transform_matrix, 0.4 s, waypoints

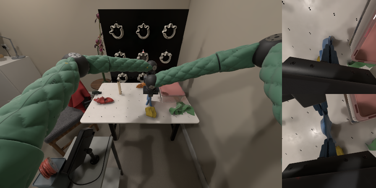R 811 -48 130, 45 0 -89, -1 -100 0, 2. L 909 -51 128, -4 0 -100, -1 -100 0, 3. Base. Head 2 36. Camera 154 2 637, 80 3 -60, 4 -100 0
right matrix: 0.891 -0.013 0.453 0.811 -0.012 -1.000 -0.004 -0.048 0.453 -0.002 -0.891 0.130; gripper: 0.002
left matrix: 0.999 -0.011 -0.043 0.909 -0.011 -1.000 0.000 -0.051 -0.043 0.000 -0.999 0.128; gripper: 0.003
base: 0.000 0.000 0.000
head: 0.035 0.630

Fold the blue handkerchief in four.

right matrix: 0.891 -0.013 0.453 0.810 -0.013 -1.000 -0.003 -0.095 0.453 -0.003 -0.891 0.124; gripper: 0.000
left matrix: 0.999 -0.011 -0.043 0.908 -0.011 -1.000 0.002 -0.097 -0.043 -0.001 -0.999 0.122
head: 0.034 0.628
